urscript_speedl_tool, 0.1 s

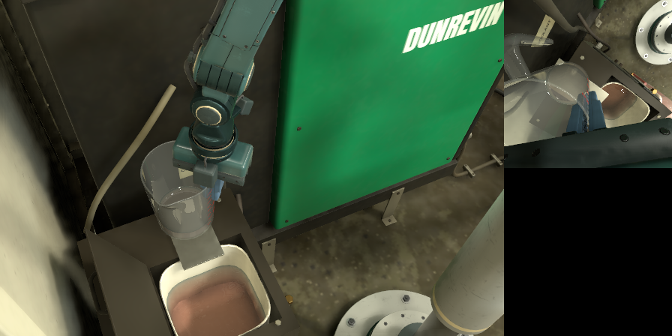R -56 712 474, -6 100 2, 96 7 -28, 5. Camera 821, 1 81 59, 100 -1 0

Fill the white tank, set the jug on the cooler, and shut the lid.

speedl(in_tool([0.000, 0.000, 0.000, 0.00, 0.00, 0.00]), a=5)
rq_move(174)
